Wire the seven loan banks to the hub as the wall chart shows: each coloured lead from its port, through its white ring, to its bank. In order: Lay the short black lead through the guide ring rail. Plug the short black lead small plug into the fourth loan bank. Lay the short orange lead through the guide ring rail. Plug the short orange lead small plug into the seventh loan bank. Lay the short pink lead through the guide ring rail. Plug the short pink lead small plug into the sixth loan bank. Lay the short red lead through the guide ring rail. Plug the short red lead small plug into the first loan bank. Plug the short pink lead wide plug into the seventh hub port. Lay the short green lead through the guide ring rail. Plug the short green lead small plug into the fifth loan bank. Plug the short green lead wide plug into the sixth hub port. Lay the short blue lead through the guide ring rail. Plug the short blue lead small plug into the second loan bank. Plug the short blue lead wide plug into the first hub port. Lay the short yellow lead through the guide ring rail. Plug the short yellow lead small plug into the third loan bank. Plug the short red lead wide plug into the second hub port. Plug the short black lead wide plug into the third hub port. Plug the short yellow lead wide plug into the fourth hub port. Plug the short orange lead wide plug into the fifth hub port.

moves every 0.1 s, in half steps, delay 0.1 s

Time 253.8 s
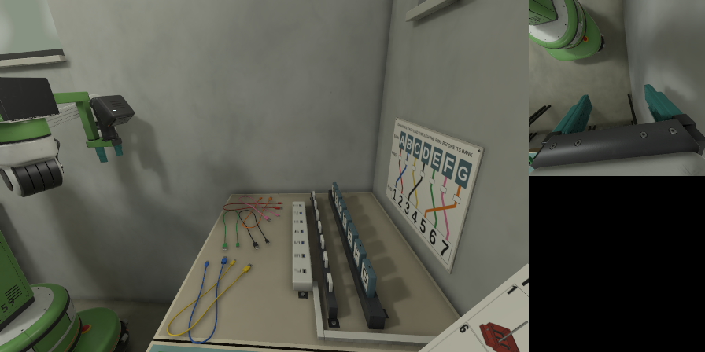C521 R327567511500600500509500600094e259533470

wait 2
R504500501
R509502504501502498500
R516502506501502496500
R522504506502502493500
R531504508502504493500
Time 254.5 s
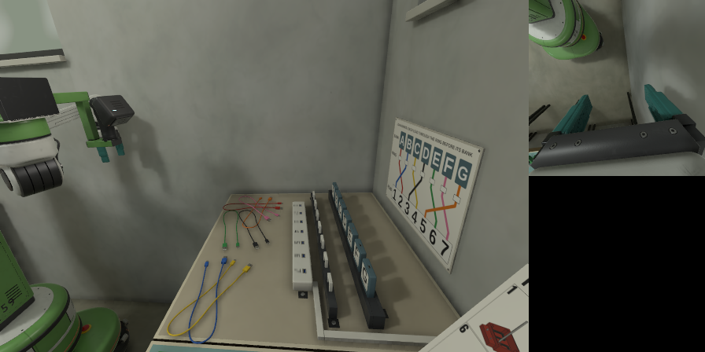C521 R330568512503600501510499600094e261535471

R538506510502506491500e513504517
R545506513504506491500e516506521
R553506511503506489500e516510522
R561508510505506486500e521512525
R568508513504508484500e524514529
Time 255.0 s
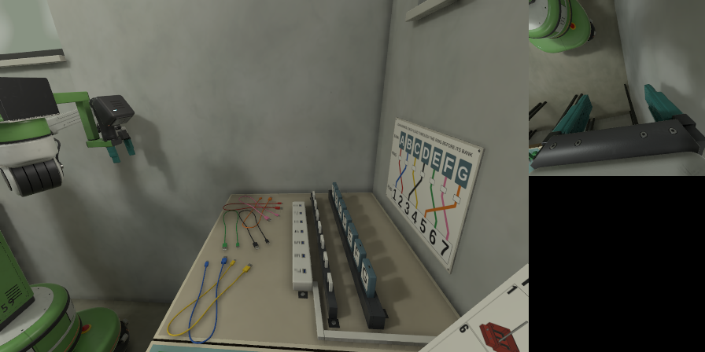C521 R342570514512599503515495599094e265537477

R573508511504508482500e527516530
R581506509503508481500e532518533
R589506507503510481500e535524536
R597506505502510479500e542524538
R603506499502510477500e543526538
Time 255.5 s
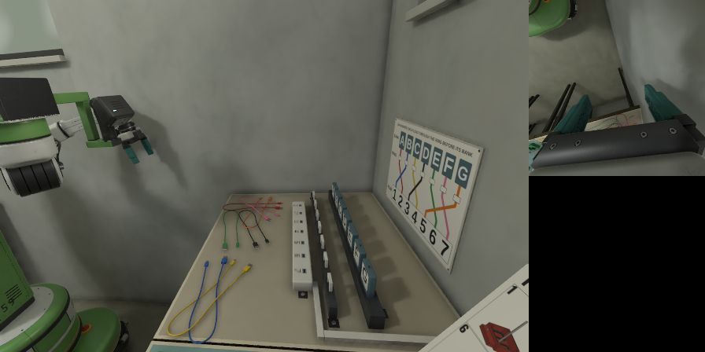C521 R365572517529596504522490597094e275542486

R608504493501512475500e550528538
R615500489501512473500e552530538
R620500484498512471500e556530537
R626498474498512471500e562528537
R630496467496512470500e565530534
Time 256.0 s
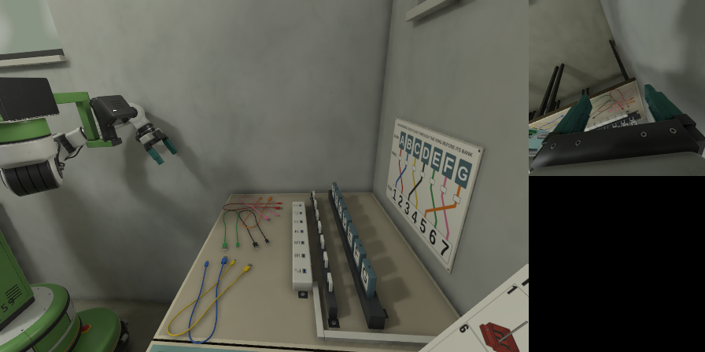C521 R392572514548588500528485595094e286547494

R632494458495512468500e571532533
R633492449493512467500e576540529
R635488440491514467500e584542527
R636484430489514468500e587534524
R634484420487514466500e592538519
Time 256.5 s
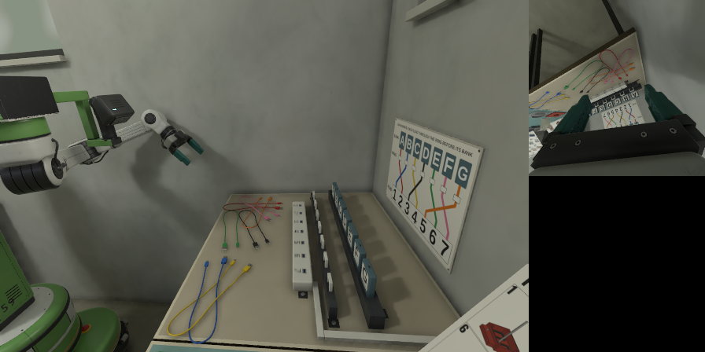C521 R426570501570571487535482592094e306556502

R631480410485514467500e590542513
R627480401480514466500e597542507
R621478390479514468500e598544500
R614474384479512468500e600544494
R605468384482514472500e603536489
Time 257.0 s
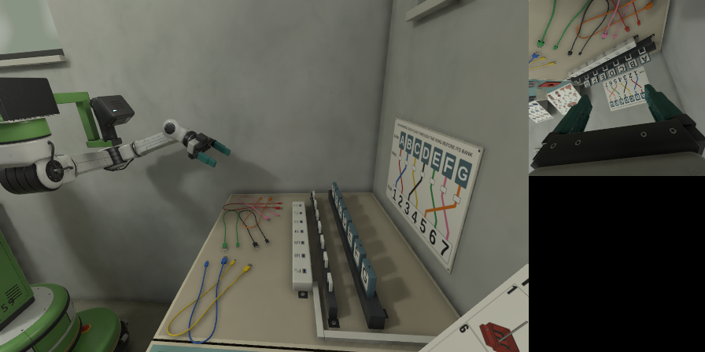C521 R462564472584542466542487590094e336567505

R593464392487516476500e605532482
R583454407497516480500e607526475
R571448425508516485500e602516472
R563442441516518489500e601506468
R555440450520518490500e600502463
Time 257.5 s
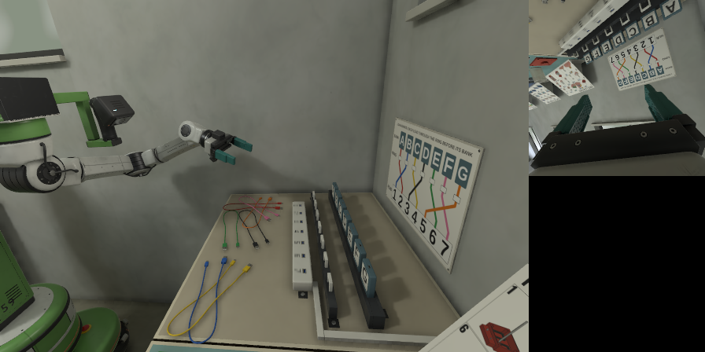C521 R483553449583530453554480582094e363572498

R551444451521518492500e598500457
R547448450517518495500e596502449
R542454447514518498500e594500443
R537462444513520501500e590500436
R531470440511522501500e587500431
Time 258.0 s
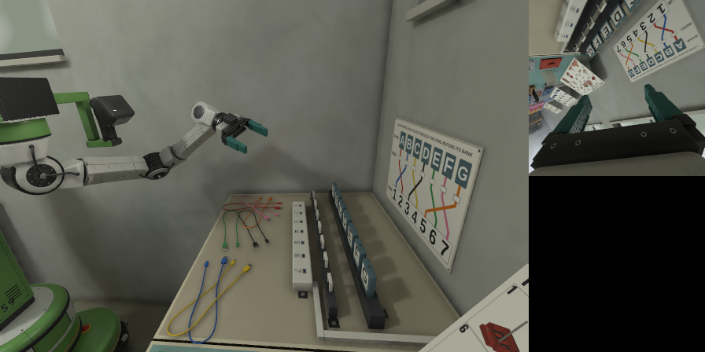C521 R494540436575535444566466567094e389572484

R526480437507522504500e583502424
R523490432505524505500e575504419
R517500425502528508500e570504415
R509510419501532510500e563504412
R503520412500534515500e559504405
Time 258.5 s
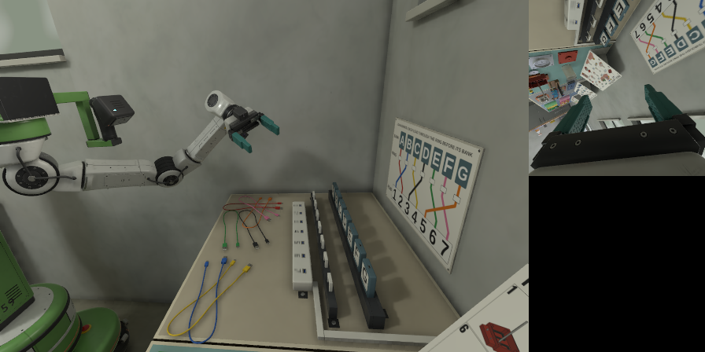C521 R499538417557541429582468547094e408573462

R498524409497528519500e554506400
R496524416492510531500e543510405
R499514444489484542500e530508421
R509500479486462547500e518506443
R514494505483448544500e512506459
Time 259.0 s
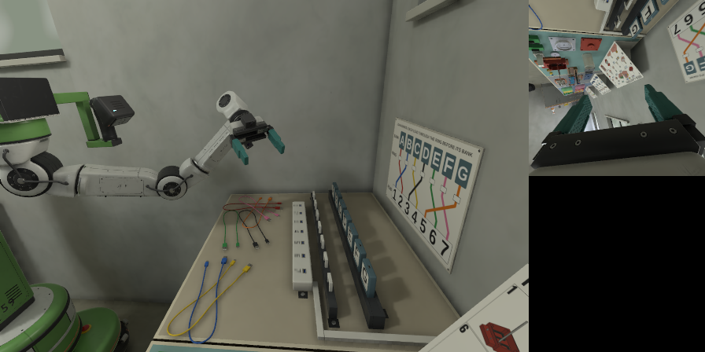C521 R500543401544549424587498549094e418574441

R515492517480442543500e508508467
R515490525478440539500e506508469
R515490531475440538500e507504471
R514492538471438537500e505506472
R511494541466436536500e505506472
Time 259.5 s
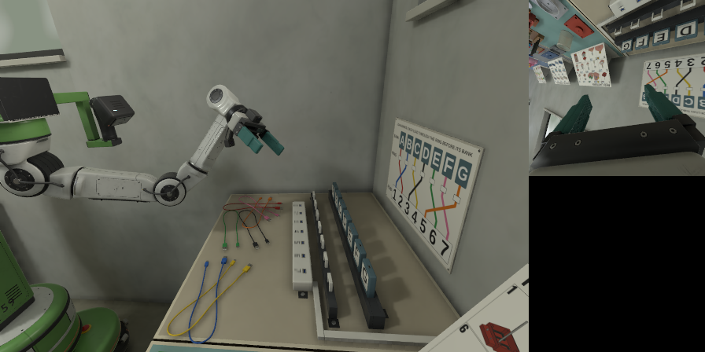C521 R504541407561554442544539581094e419576433

R510496543464434535500e504508468
R507496548459434534500e505504465
R505496548455434531500e505504464
R503492549450434530500e505498459
R502492545444436530500e509490450
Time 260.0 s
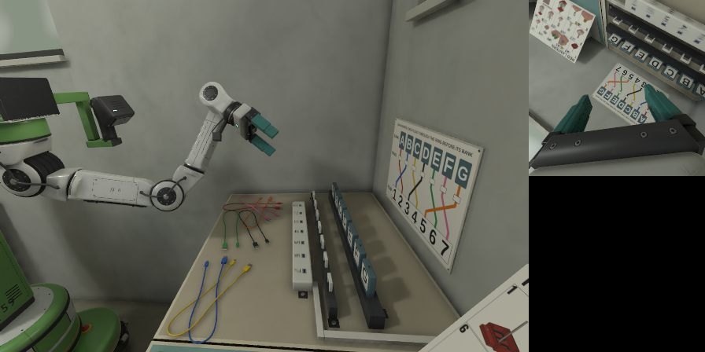C521 R506540420574555461480573566094e421577423

R500494537438438529500e509486442
R498504530436442530500e508484438
R496516524439446533500e506480438
R496538522442448537500e505478434
R497560519450452538500e499486436
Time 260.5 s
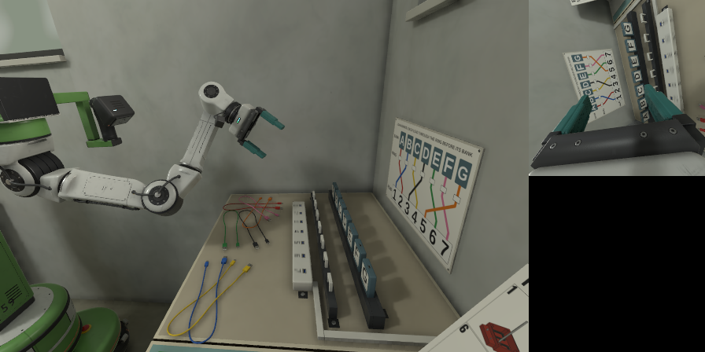C521 R505543428575558468438578498094e422573408

R494582516465458539500e497494443
R492592515479466539500e494496448
R488592509490474538500e494496454
R485586500497482536500e495492460
R485574490503488532500e493492458
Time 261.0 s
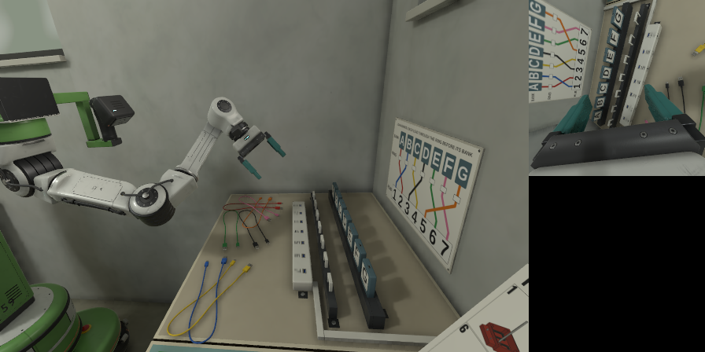C521 R503566431560576475421550465094e421571395

R485560477506496529500e495482458
R487546466510502528500e494474456
R487532458511506526500e494468454
R487522454513510524500e492466455
R487516452512512522500e493466460
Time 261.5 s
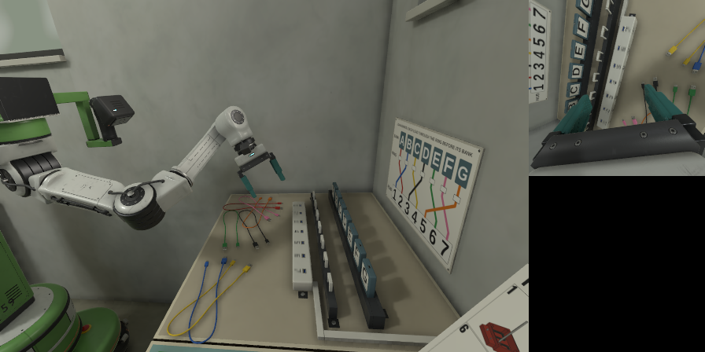C521 R499578422539590481410533470094e419565383

R486510450512514520500e492468463
R485504452512514520500e491466465
R484504455511516518500e491462465
R482502457511516516500e489466466
R481500460511514516500e488474470
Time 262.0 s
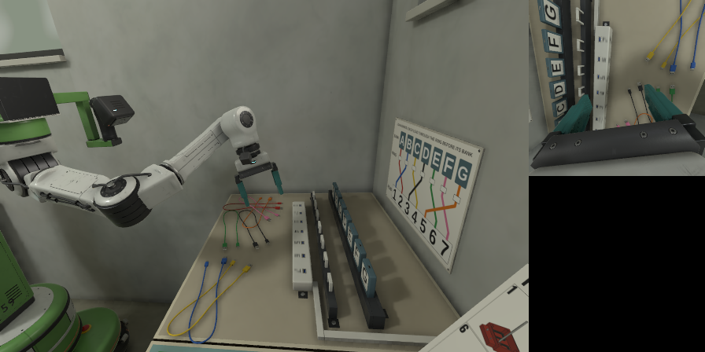C521 R495580410521597487403519485094e416556374

R482498463510514514500e491474475
R482496465510514514500e489472476
R481498470509512512500e489476476
R482496472509512510500e489478476
R483496476507512511500e488478480
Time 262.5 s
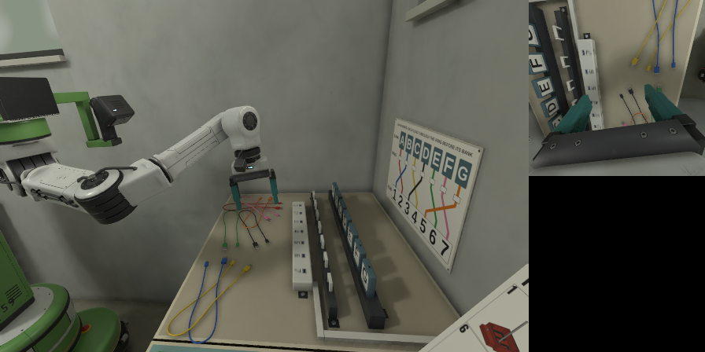C521 R490580401509599494400509498094e413550367

R485494477506510509500e491482484
R488496480506508509500e490486486
R489496484506508507500e495486491
R490498486504508505500e493488489
R491492490503506503500
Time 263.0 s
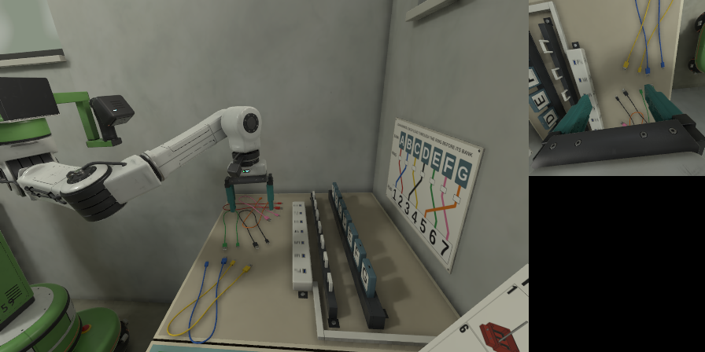C521 R487579396502600498400502507094e411546364

R494496491503504503500
R496500495503502503500
R497498497
hold
hold
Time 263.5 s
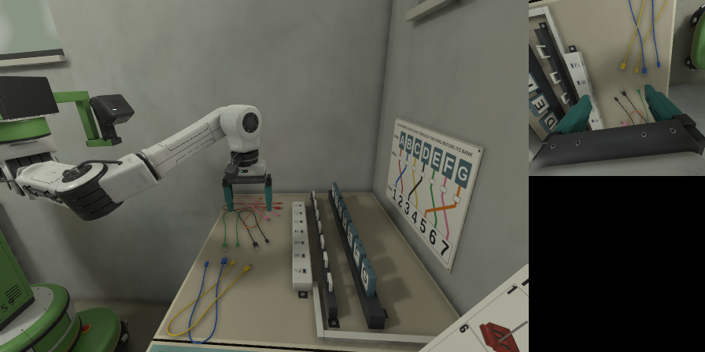C521 R486578395500600500400500508094e411545363

hold
R500496500
R500490500e500486500
R500478500e500476500
R500468500e499466498
R500458500e499456498
R500450500e499450498
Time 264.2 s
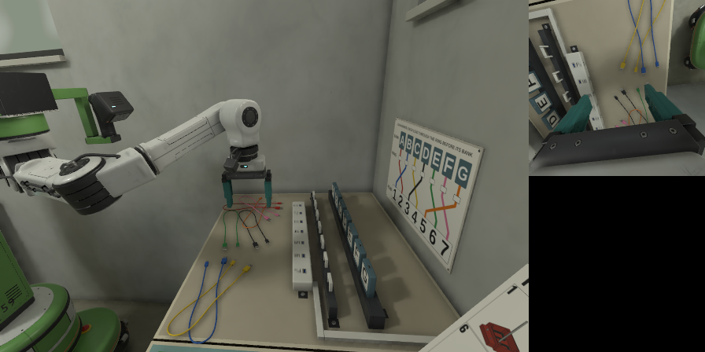C521 R486573395500600500400500508094e411538363

R500442500e500446500
R498438501e501444502
R498450501e500454500
R500458500e500460500
R500456500e500456500
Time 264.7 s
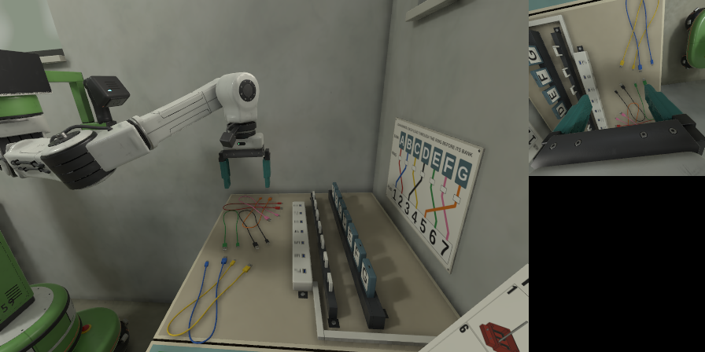C521 R486559395500600500400500508094e411525363

R500454500e500456500
R500456500e500456500
R500456500e500456500
R498454501e500456500
R498458501e500460500
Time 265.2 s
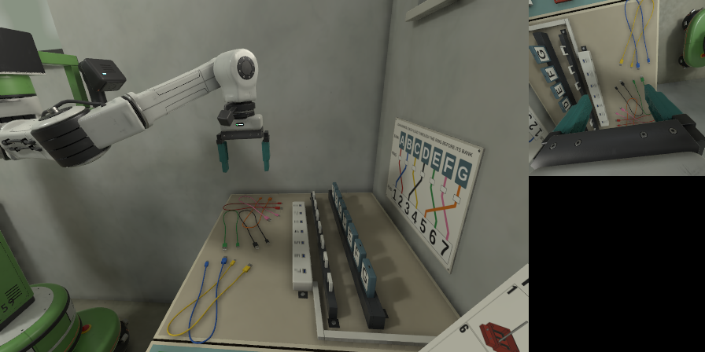C521 R486548395500600500400500508094e411514363

R500464500e500466500
R500462500e500462500
R500458500e500458500
R500456500e500458500
R500456500e500456500
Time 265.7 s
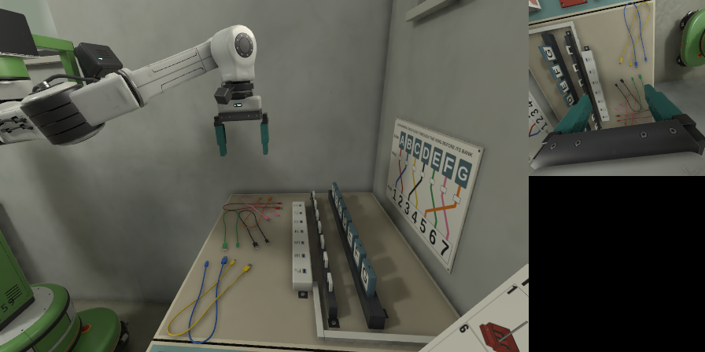C521 R486537395500600500400500508094e411503363

R498456501e499454498
R498458501e499456498
R500462500e499460498
R500474500e499470498
R500484500
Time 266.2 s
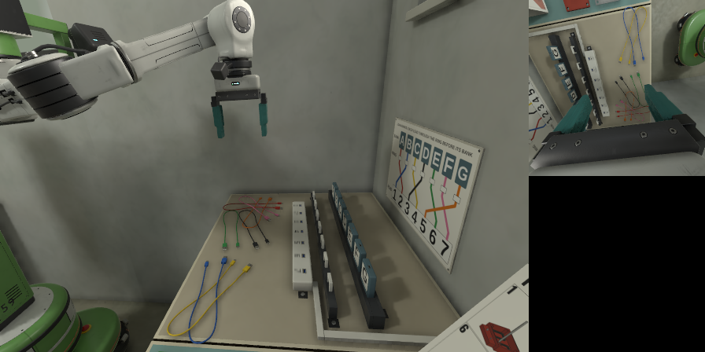C521 R486527395500600500400500508094e410493363

hold
hold
hold
B503501500
B507502500
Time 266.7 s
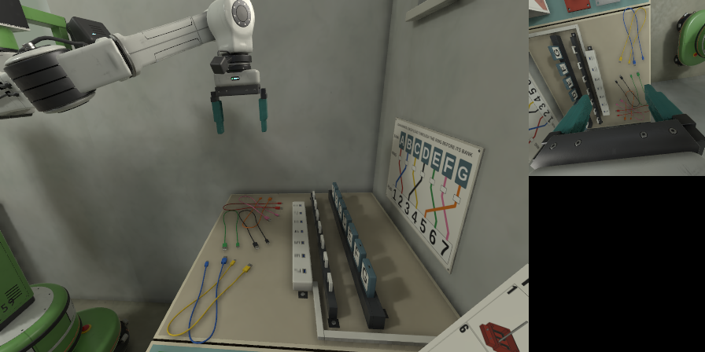C521 R486526395500600500400500508094e411492363

B511503500
B515504500
B518505500
B521506500
B524507500
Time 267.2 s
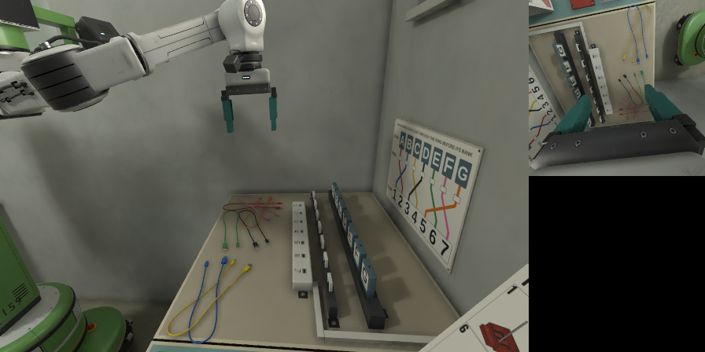C521 R494526397500600500400500508094e420492365

B528508500
B531508500
B532509500
B534510500
B536510499
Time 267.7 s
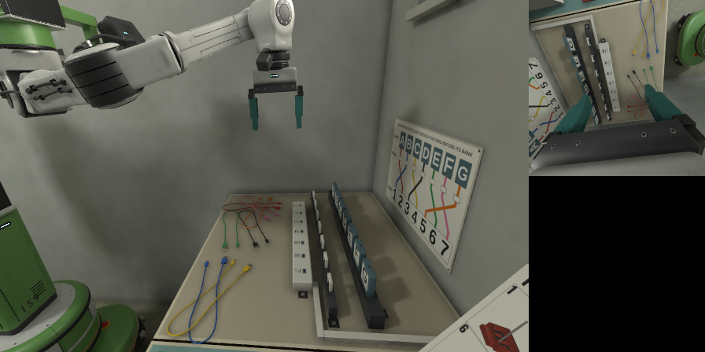C521 R511526400500600500400500508094e437492368

B537510499
B537510500
B537511500
B537511500
B536510500
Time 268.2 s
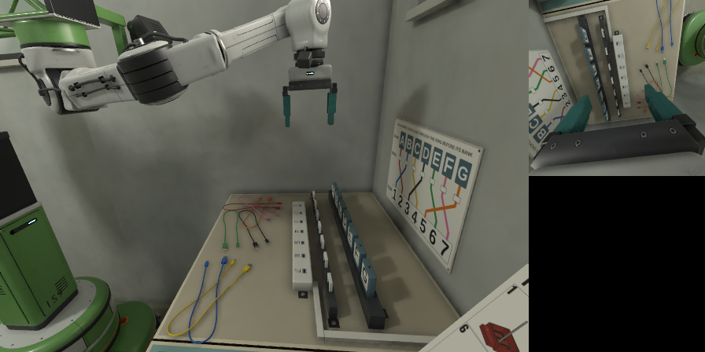C521 R531526403500600500400500509094e458492372

B535510500
B534510500
B533509500
B530508500
B527508500
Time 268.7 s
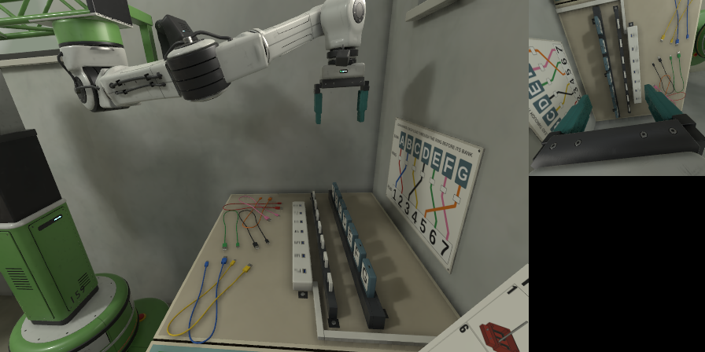C521 R551526407500600500400500508094e476492375

B525507500
B522506500
B518505500
B514504500
B511503500
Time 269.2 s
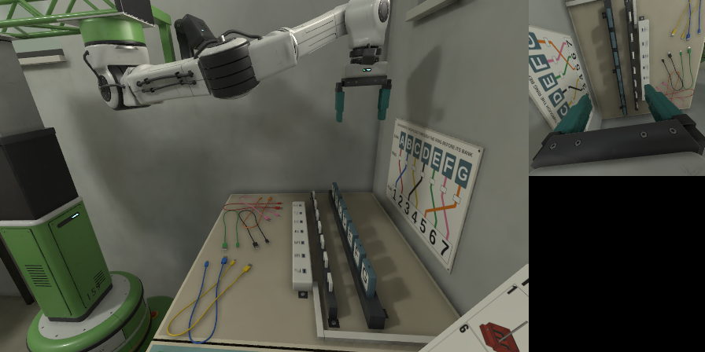C521 R563526409500600500400500508094e487492377

B507502500
hold
hold
hold
hold
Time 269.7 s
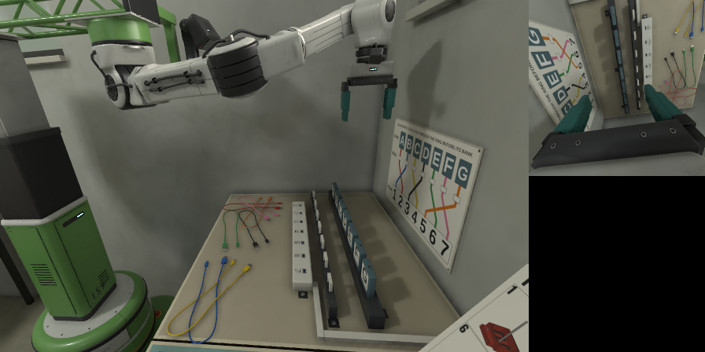C521 R565526410500600500400500508094e489492378

hold
E500501
E501513
E503532
E504545
E503539
hold
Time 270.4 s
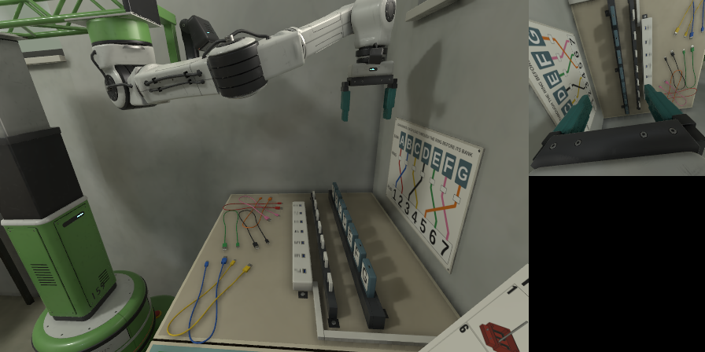C521 R565526410500600500400500508094e489492378

hold
hold
hold
hold
hold
R460524498500500500460e465490453
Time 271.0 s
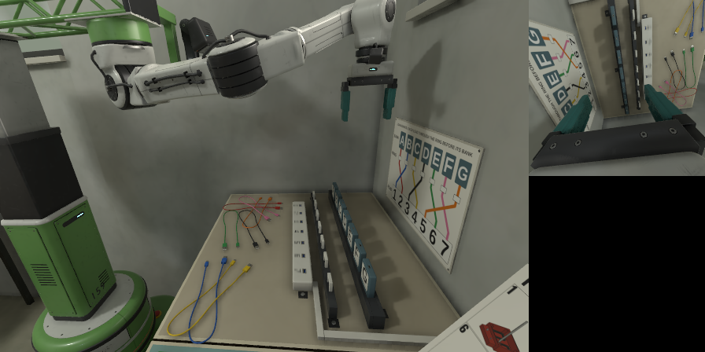C521 R565526410500600500400500508094e489492378

R420550494500500500460e435472416
R396566488500502500460e422482406
R395570492e426508420
R395568494500500502460e434528435
R397566493500500502460e436538442
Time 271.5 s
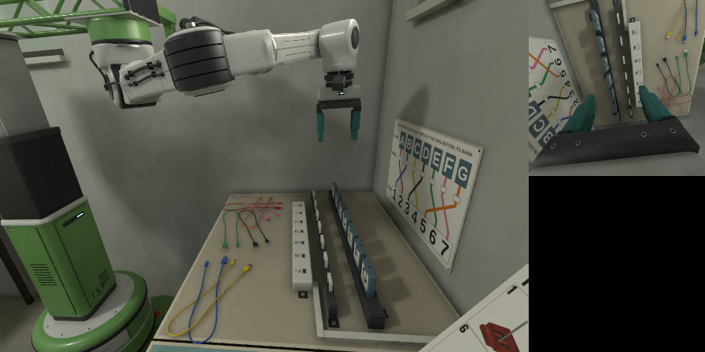C521 R541541408501600499400501509066e472491358

R397568493502502501460e435542447
R399568493502502501463
R403574492
R409578492
R414586493
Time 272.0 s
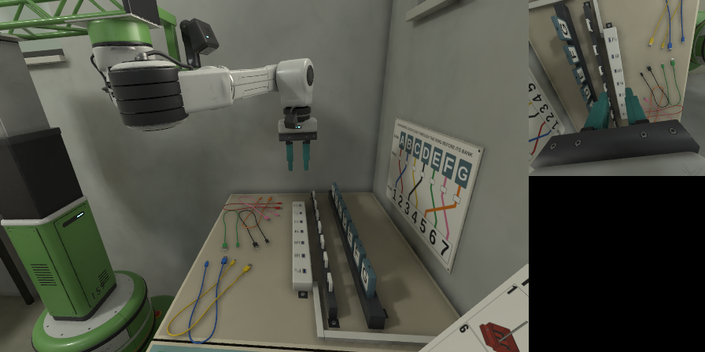C521 R516560406501600500401501510021e454504346

R418588494
R420590494e438552483
R420590494
R420590494e428568494
R427584496e427572498
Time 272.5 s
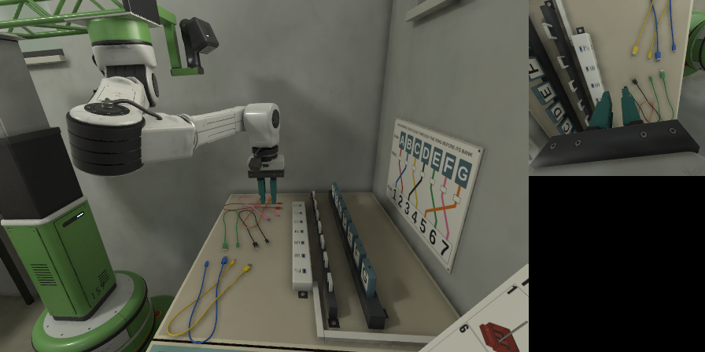C521 R495584405500600500401500510020e437520342

R452552498
hold
hold
hold
hold
hold
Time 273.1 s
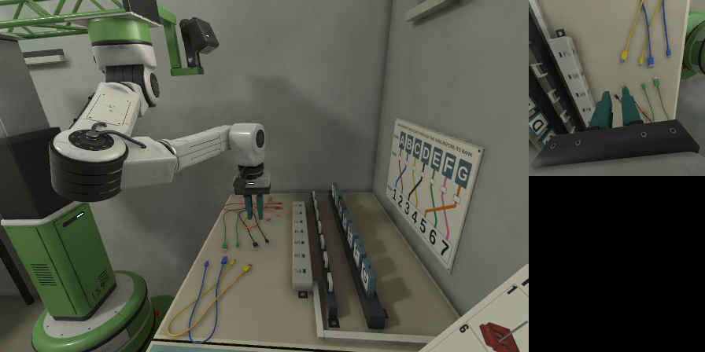C521 R489591405500600500401500510020e430525342

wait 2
R503504543500484500493
R504512588498468500500
R503526607498460500500
R501538601500460500500
R503548590502464500500
